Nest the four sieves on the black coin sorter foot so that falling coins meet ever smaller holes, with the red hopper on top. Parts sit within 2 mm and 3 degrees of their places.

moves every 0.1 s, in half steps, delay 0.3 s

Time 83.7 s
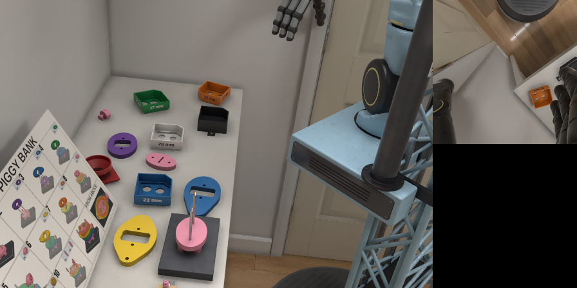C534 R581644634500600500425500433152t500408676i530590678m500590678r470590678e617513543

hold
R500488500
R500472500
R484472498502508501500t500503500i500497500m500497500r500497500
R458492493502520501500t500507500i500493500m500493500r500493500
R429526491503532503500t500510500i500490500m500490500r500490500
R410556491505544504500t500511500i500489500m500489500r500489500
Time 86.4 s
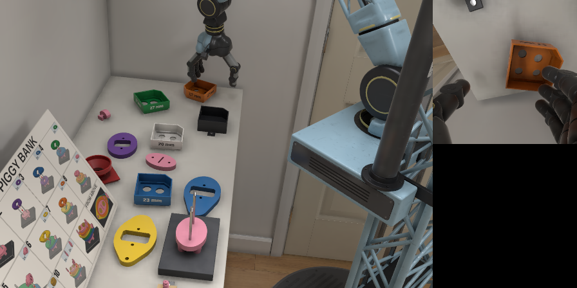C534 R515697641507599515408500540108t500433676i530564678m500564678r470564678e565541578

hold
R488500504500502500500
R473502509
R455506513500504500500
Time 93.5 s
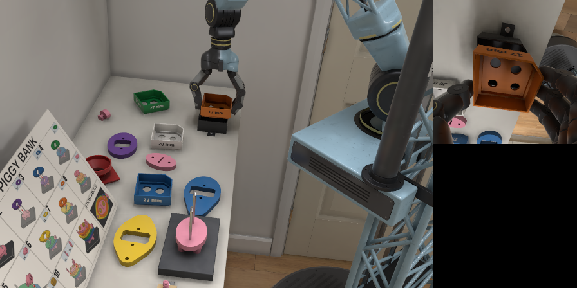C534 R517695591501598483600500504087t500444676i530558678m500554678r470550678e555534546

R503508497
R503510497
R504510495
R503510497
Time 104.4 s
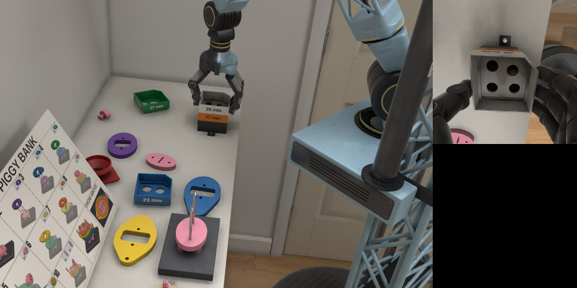C534 R515693592500600500600500492086t500442676i530552678m500552678r470552678e555532536

Rt500499500i500501500m500501500r500501500
hold
Ri500501500m500501500r500501500
Rt500499500i500501500m500501500r500501500
Rt500497500i500504500m500504500r500504500
Rt500492500i500510500m500510500r500509500
R500498500t500490500i500511500m500510500r500510500
R500484500t500494500i500508500r500508500
R499468497t500499500i500503500
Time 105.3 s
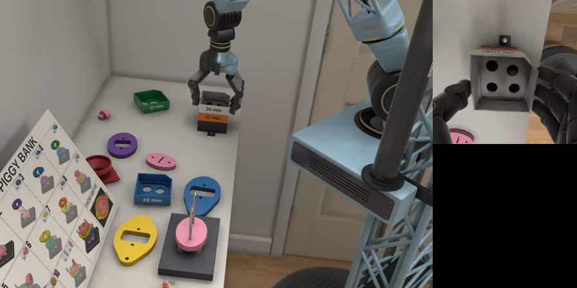C534 R515694592500600500600500492096t500438676i530557678m500557678r470557678e555532536

R492452482500490500500
R483444460500478500500
R469452433500464500500
R461470414498452499500
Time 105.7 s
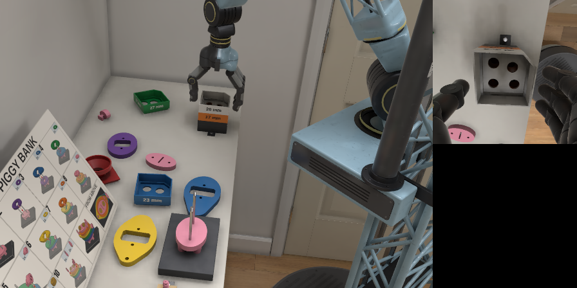C534 R515688591500600500600500494108t500433676i530564678m500564678r470564678e559529533

R456486405498446499500
R455494403500446500500
R457498401500446500500
R456502403498446499500
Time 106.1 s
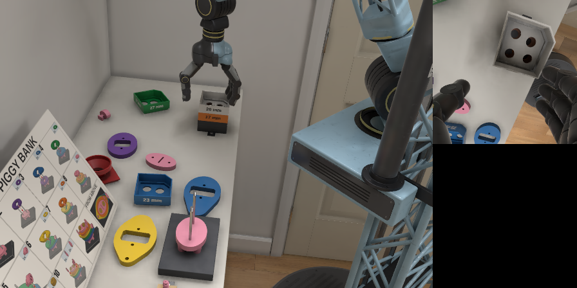C534 R507680574500600500597500526108t500433676i530564678m500564678r470564678e566524525

R455506403498448499500
R455510403498448499500
R456512403499448502500
R458516406499446502500
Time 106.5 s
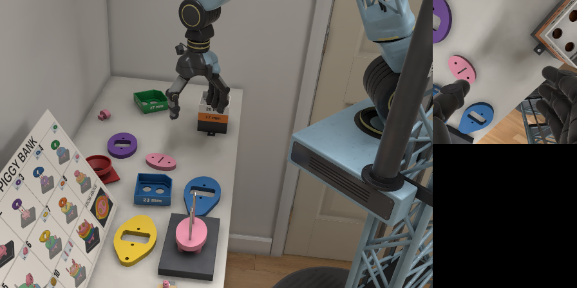C534 R498681553500600500579500561108t500433676i530564678m500564678r470564678e566524520

R456518403497446501500
R455520403498448499500
R456524403500448500500
R456528405499448502500
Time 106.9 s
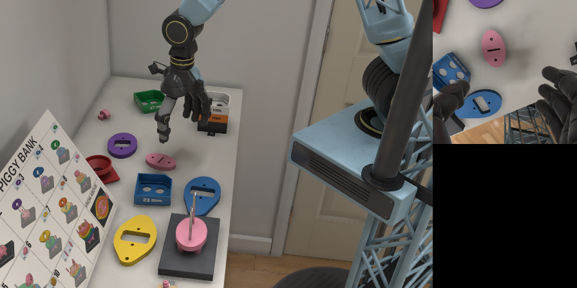C534 R489684533500600500549500587108t500433676i530564678m500564678r470564678e562527515

R458534410497450501500
R463540421497456501500
R474538442497468501500
R486532467499482502500
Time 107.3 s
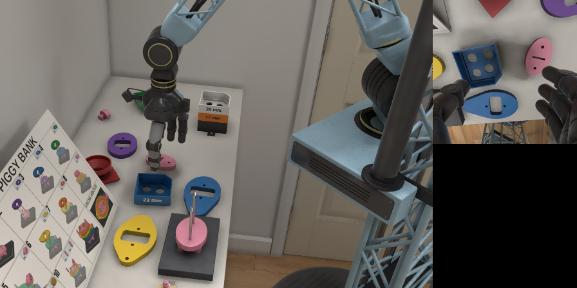C534 R480690513501600501513499599108t500433676i530564678m500564678r470564678e554532509

R496518488
hold
hold
hold
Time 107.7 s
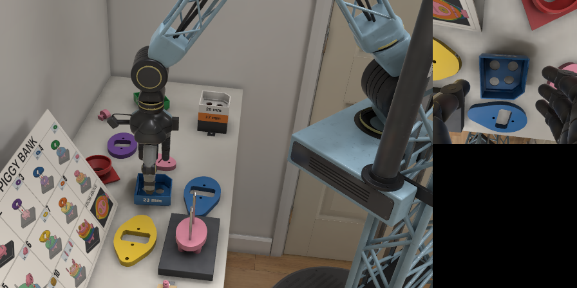C534 R476697504500600500497500600108t500433676i530564678m500564678r470564678e547537506

hold
hold
R500520500
R498540499
R496550499
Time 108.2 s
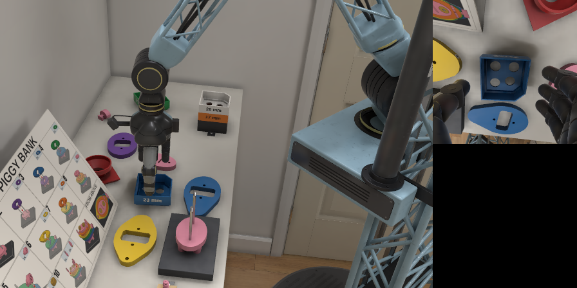C534 R476697504500600500497500600108t500433676i530564678m500564678r470564678e548537507

R497548501t500504500i500498500m500499500r500499500
R501534503t500508500i500495500m500495500r500495500
R502520501t500511500i500492500m500492500r500492500
Rt500510500i500490500m500489500r500489500
